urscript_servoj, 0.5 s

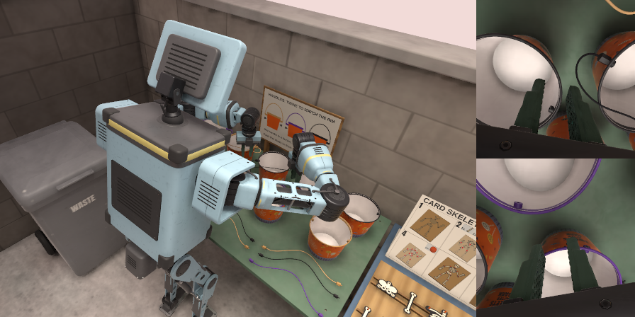R joints 86 58 -73 109 81 -95 85, 444 -311 190, 1 -2 -100, -58 -81 1, 25. L joints 90 4 -79 83 76 -99 118, 449 -42 189, -1 1 -100, 66 -75 -1, 25. Torso joints 490. Base. Camera -492 -632 1081, 64 43 -64, 60 -80 5
servoj([1.5010, 1.0187, -1.2772, 1.9069, 1.4059, -1.6538, 1.4773]) # right
rq_move(196) # right
servoj([1.5774, 0.0726, -1.3707, 1.4573, 1.3183, -1.7274, 2.0640]) # left
rq_move(197) # left
set_torso([0.490])
set_base([0.000, 0.000, 0.0000])

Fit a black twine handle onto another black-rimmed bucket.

servoj([1.4526, 1.1638, -1.2666, 2.0671, 1.4118, -1.6118, 2.2505]) # right
servoj([1.5178, 0.0974, -1.3301, 1.5505, 1.2662, -1.7656, 2.6304]) # left
set_torso([0.489])
